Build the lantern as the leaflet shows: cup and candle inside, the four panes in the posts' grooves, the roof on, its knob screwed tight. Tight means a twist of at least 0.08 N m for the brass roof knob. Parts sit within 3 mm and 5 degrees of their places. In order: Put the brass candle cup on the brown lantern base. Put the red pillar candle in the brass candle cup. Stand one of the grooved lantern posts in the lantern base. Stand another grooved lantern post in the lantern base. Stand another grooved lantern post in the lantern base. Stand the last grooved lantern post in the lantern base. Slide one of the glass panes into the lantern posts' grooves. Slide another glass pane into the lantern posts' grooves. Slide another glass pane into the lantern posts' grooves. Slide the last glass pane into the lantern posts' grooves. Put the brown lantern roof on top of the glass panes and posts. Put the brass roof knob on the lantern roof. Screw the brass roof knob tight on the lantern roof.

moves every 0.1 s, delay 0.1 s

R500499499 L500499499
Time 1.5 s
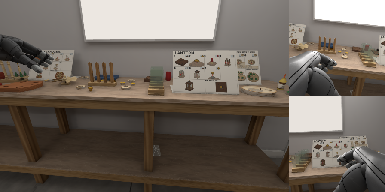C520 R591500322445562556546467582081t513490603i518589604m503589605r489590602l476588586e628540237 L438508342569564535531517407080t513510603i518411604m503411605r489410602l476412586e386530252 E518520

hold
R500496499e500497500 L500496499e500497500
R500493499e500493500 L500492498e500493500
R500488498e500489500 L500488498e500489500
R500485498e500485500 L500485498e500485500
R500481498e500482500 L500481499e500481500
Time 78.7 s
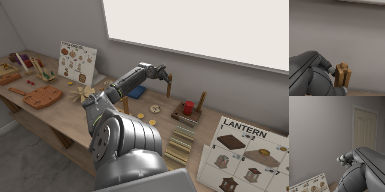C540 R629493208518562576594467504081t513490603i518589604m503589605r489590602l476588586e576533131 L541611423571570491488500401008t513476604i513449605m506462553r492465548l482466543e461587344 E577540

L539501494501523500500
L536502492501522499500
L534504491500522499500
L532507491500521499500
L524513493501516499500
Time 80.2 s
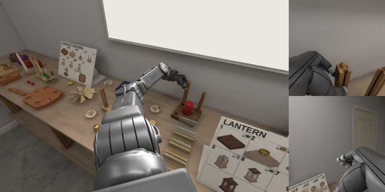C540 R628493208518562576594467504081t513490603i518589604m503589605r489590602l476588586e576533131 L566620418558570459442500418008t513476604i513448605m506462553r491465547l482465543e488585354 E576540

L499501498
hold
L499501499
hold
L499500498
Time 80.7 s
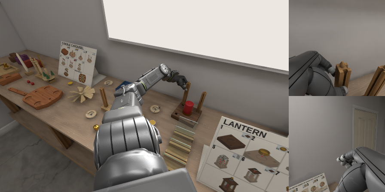C540 R628493208518562576594467504081t513490603i518589604m503589605r489590602l476588586e576533131 L566621417559570460444500417008t514476604i513448605m506462553r491464547l482465543e487586353 E577540

hold
hold
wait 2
L498500498502501499500
L498502498503502499500
L498503498
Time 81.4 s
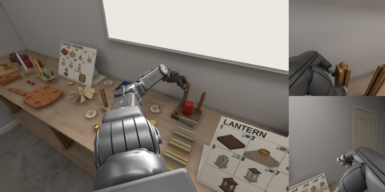C540 R628493208518562576594467504081t513490603i518589604m503589605r489590602l476588586e576533131 L566622417559571461443502418008t514476604i513448605m506462553r491464547l482465543e487587353 E576540

L498504499
L499505499
L499505499
L499505498
L499504498
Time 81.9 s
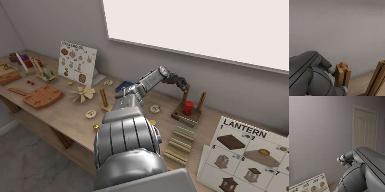C540 R628493208518562576594467504081t513490603i518589604m503589605r489590602l476588586e576533131 L566624417559571461442503418008t514476604i513448605m506462553r491464547l482465543e488588352 E577540

L499504498
L499504499
L499505499
L499504499
hold
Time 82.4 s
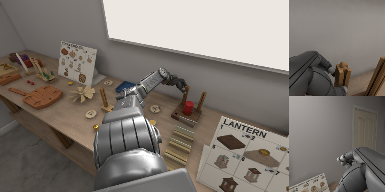C540 R628493208518562576594467504081t513490603i518589604m503589605r489590602l476588586e576533131 L566627417559571461442503418008t514476604i513448605m506462553r491464547l482465543e489589352 E577540

hold
Lt500493499i501507498
Lt500498500i500503500
Lt500501500i500499500
Lt500501500i500499500
Lt500502500i500498500
Lt500502500i500498500
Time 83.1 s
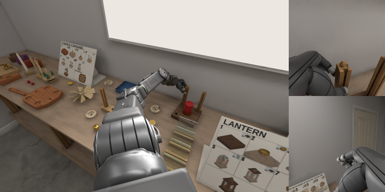C540 R629493208518562576594467504081t513490603i518589604m503589605r489590602l476588586e576533131 L566627417559571461442503418010t514478604i513447606m506462553r491464547l482465543e489589352 E577540

Lt500506500i500493500m500500501r500500501l500500501
Lt499507500i500491500m500501504r500502503l501502502
Lt499505500m500502506r500501505l500501503
Lm499501506r500501503l501502504
Lm499500505r500500502l500501505
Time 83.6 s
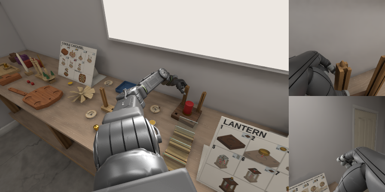C540 R628493208518562576594467504081t513490603i518589604m503589605r489590602l476588586e576533131 L566627417559571461442503418021t513484604i513437606m506464558r491466550l482467545e489589352 E577540

Lr500499503
Lm500499502
Lr500500503
Lm500500501
Ll501500501
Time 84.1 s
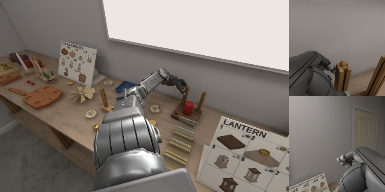C540 R628493208518562576594467504081t513490603i518589604m503589605r489590602l476588586e576533131 L566627417559571461442503418022t513485604i513437606m505464562r491466555l482468550e489589352 E577540

hold
Lr500500501
L498498499
L492491503
L486482507
L480475505
L477471498e471486502
L477469483
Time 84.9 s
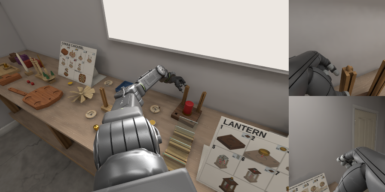C540 R628493208518562576594467504081t513490603i518589604m503589605r489590602l476588586e576533131 L561621419559571461442503418022t513485604i513437606m505464562r491466556l482468550e483586353 E577540

L479469471
L483473468
L487479473
L492487483
L496494492
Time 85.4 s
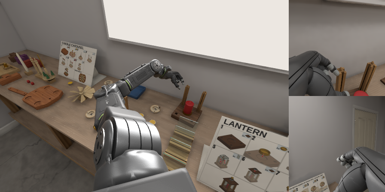C540 R629493208518562576594467504081t513490603i518589604m503589605r489590602l476588586e576533131 L554609409559571462443503418022t513485604i513437606m505464562r491466556l482468550e467584349 E577540

hold
hold
hold
hold
R498495498e500495500 L499494499e500495500
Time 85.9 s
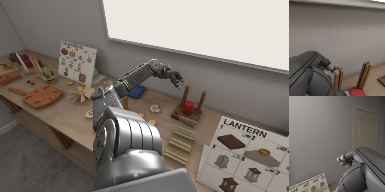C540 R629493208518562576594467504081t513490603i518589604m503589605r489590602l476588586e576533131 L553609408559571461442503418022t513485604i513437606m505464562r491466556l482468550e467584348 E576540

R499487498e500487500 L499486499e500487500
R499477498e501479501 L499477499e500479500
R499471498e502473502 L499470498e500474500
R499469498e502471502 L499468498e500472500
R499470498e501472501 L499470499e500472501
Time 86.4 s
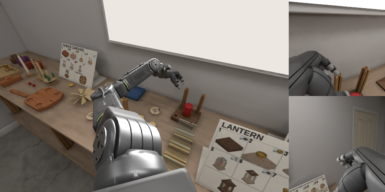C540 R629492208518562576594467504081t513490603i518589604m503589605r489590602l476588586e576533131 L553608408559571461442503418022t513485604i513437606m505464562r491466556l482468550e467584348 E576540

R499473499e500474501 L499473499e500474501
R499480499e500478499 L499479499e500477500
R498488499e499485497 L499487499e501483499
hold
hold
